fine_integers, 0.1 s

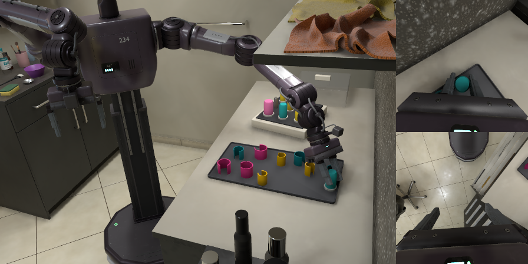R 540 -133 328, 0 0 -100, 0 100 0, 110. L 665 587 45, 56 13 -82, 22 -98 0, 31. Base. Camera 1476 4 780, -85 17 -49, 24 97 -9
53960,-13328,32811,6,-31399,33,11000,66516,58693,4452,-29149,-3221,-9148,3111,0,0,0

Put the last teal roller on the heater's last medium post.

53951,-13324,32822,4,-31410,15,11000,66469,58795,4485,-29185,-3235,-9134,2618,-2,4,0
